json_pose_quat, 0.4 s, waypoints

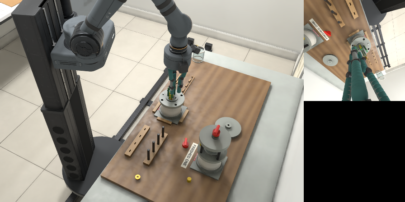R 453 -108 208, 0 0 -100, -99 11 0, 17. Base. Camera 482 -1013 1070, -9 69 -72, 99 13 0
{"arm": {"position": [0.453, -0.108, 0.208], "rotation": [0.000, 0.668, -0.744, -0.003], "gripper": 0.017}, "base": [0.000, 0.000, 0.000]}

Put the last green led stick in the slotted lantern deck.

{"arm": {"position": [0.464, -0.072, 0.194], "rotation": [-0.003, 0.585, -0.811, 0.000], "gripper": 0.014}}
